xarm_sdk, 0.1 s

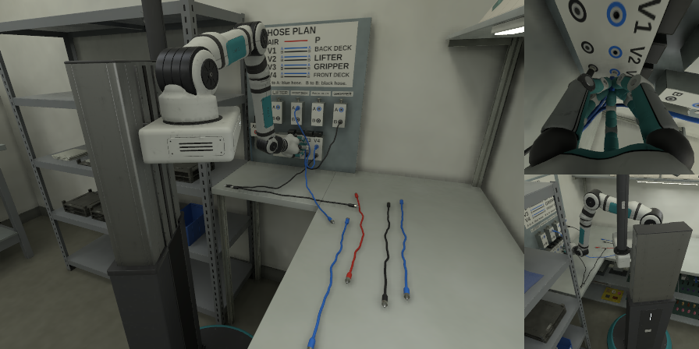R 431 597 142, 70 66 -26, 64 -43 64, 10, tips 0 -13 146, 12 -4 146, 8 11 146, -9 10 146, -13 -4 146. Base. Camera 224 -713 530, 1 93 -37, 100 -2 -2
arm.set_servo_cartesian([430.8, 597.0, 141.6, 112.1, -46.5, 116.8])
arm.set_gripper_position(54)
arm.move_thumb(0.0, -13.1, 146.4)
arm.move_index(12.4, -3.9, 146.3)
arm.move_middle(7.6, 10.5, 146.4)
arm.move_ring(-8.5, 9.9, 146.3)
arm.move_little(-12.5, -4.0, 146.4)
base.move(0.0, 0.0, 0.0)

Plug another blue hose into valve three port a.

arm.set_servo_cartesian([431.4, 599.9, 142.2, 107.6, -49.0, 125.1])
arm.set_gripper_position(41)
arm.move_thumb(0.0, -13.4, 146.5)
arm.move_index(11.6, -4.1, 146.4)
arm.move_middle(8.2, 10.0, 146.2)
arm.move_ring(-5.1, -6.6, 137.4)
arm.move_little(-7.0, 8.4, 141.6)
base.move(-0.1, -0.1, 0.0)
